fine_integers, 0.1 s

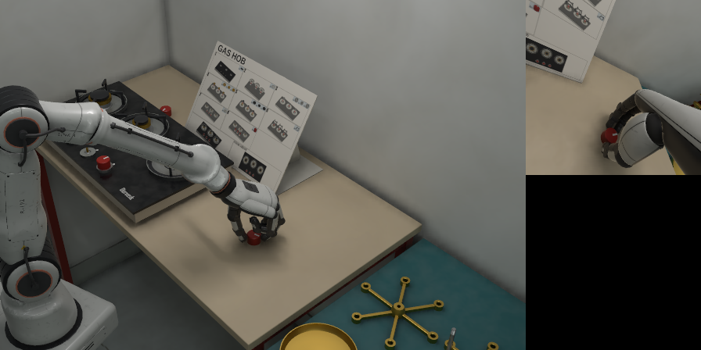R 504 -293 27, -1 1 -100, 73 -69 -1, 30, tips 21 41 177, 34 91 178, 8 92 178, -14 57 94, -30 56 85. Base. Camera -591 -940 1187, 69 39 -61, 49 -87 0
50401,-29258,2657,-28734,-12355,76,2969,2137,4052,17707,3356,9127,17846,850,9176,17835,-1359,5659,9380,-3000,5560,8480,0,0,0

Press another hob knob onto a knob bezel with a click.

50404,-29262,2663,-28735,-12351,74,1371,2237,5552,17307,3256,8527,17646,850,8576,17535,-1459,5759,9080,-3000,5560,8180,-10,-16,0
